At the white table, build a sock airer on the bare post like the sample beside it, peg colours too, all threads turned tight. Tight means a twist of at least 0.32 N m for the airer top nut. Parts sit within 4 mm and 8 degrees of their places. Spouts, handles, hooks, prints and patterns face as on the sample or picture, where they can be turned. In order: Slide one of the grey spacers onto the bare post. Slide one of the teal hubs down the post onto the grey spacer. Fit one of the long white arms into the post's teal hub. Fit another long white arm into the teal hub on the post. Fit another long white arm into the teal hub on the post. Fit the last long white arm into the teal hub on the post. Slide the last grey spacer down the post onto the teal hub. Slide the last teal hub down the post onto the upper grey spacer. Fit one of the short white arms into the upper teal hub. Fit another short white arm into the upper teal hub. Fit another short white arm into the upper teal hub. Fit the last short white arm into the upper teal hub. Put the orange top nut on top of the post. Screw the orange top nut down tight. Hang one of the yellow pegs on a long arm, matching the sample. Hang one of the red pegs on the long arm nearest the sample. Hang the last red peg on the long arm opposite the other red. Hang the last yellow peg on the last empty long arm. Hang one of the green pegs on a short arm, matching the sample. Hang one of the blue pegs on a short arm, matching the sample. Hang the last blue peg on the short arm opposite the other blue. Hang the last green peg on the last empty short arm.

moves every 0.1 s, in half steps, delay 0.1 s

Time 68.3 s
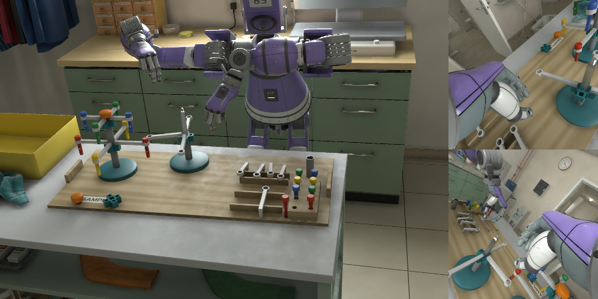C528 R426657672514593465536463415022t515529624i524566626m506565626r490540566e409669764 L479684628489598518558492581020t515471625i523436625m507436625r490460566e575632636

L575502476500462497500e550488510
L577504477498460499500e552490511
L575504476498460499500e549492511
L575506476498460499500e546496512
L575508476498460499500e545496513
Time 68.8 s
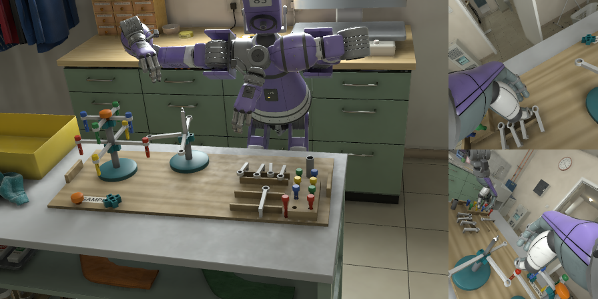C528 R426657672514593465536463415022t515529624i524566626m506565626r490540566e409668764 L498684622484598512527493596020t515471625i523436625m507436625r490460566e589629639

L576510479500462497500e542496514
L576508479500462497500
L577508477500460497500
L574508478498460499500
L572506476498462499500
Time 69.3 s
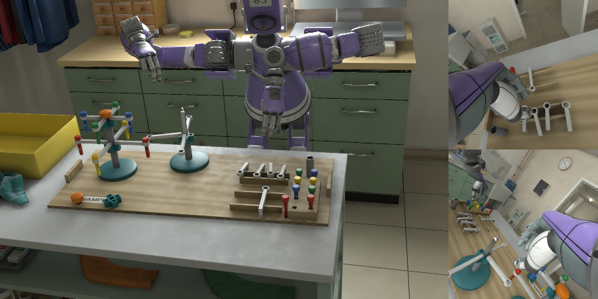C528 R426657672514593465536463415022t515529624i524566626m506565626r490540566e409668764 L518686616482598504491494599020t515471625i523436625m507436625r490460566e600629642

L575506476500462497500e535500516
L576504474500460497500
L576502474500460497500
L575502476500460497500
L573504475500460497500
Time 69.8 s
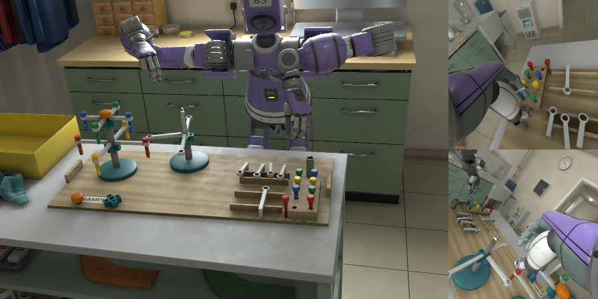C528 R426657672514593465536463414022t515529624i524566626m506565626r490540566e409668764 L538687609483598497457495590020t515471625i523436625m507436625r490460566e610630646

L575504473500460497500e526504515
L573504475500462497500e526504515
L571502478500464497500e525506513
L566504479498466499500e520510510
L553504482498472499500e516506509
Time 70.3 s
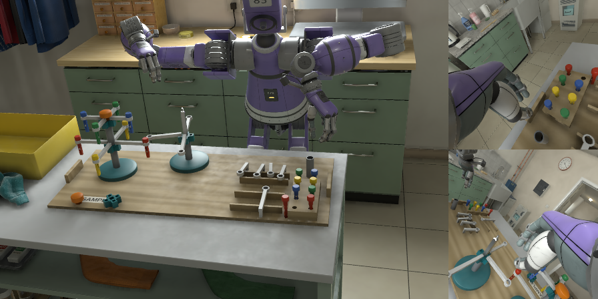C528 R426657672514593465536462415022t515529624i524566626m506565626r490540566e409668764 L557688603486599492429496570020t515471625i523436625m507436625r490460566e617633650

L540502487501480498500
L520502493501488498500
hold
hold
hold
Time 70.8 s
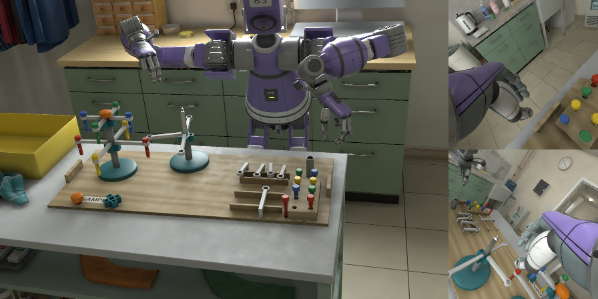C528 R426657672514593465536463414022t515529624i524566626m506565626r490540566e409668764 L566689600488599489418496558020t515471625i523436625m507436625r490460566e619634651

B500499497
B500498487
B501495473
B501492458
B501489446
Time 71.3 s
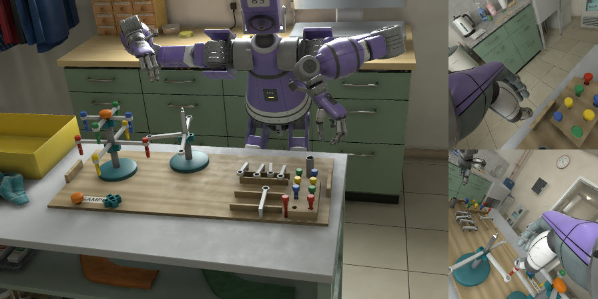C528 R423657675513593465533463413022t515529624i524566626m506565626r490540566e409668769 L560689599488599490421497561020t515471625i523436625m507436625r490460566e615634648

B501487436
B501486429
B501486425
B502486424
B502486424
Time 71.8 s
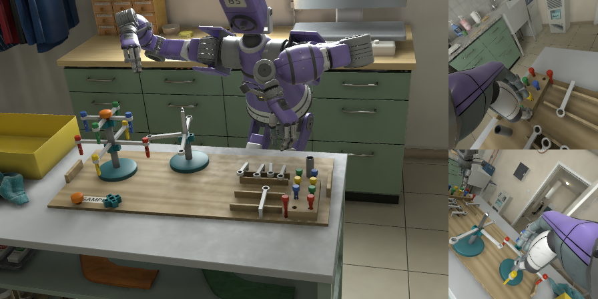C528 R405657703504593463512463408022t515529624i524566626m506565626r490540566e413668797 L521689597486599493437497577020t515471625i523436625m507436625r490460566e585634632

B501486429
B501487436
B501490446
B501493460
B500495474
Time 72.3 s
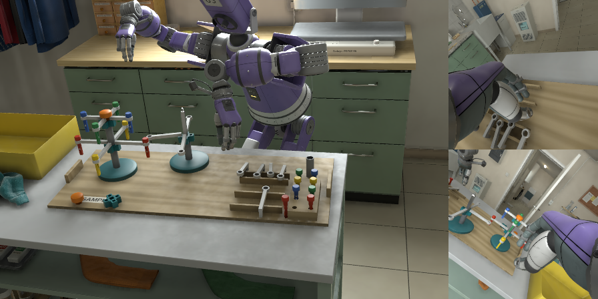C528 R393657736495593463489462408022t515529624i524566626m506565626r490540566e425668825 L480689605485599496457497590020t515471625i523436625m507436625r490460566e551634623

B500497489
hold
hold
L501500498
hold
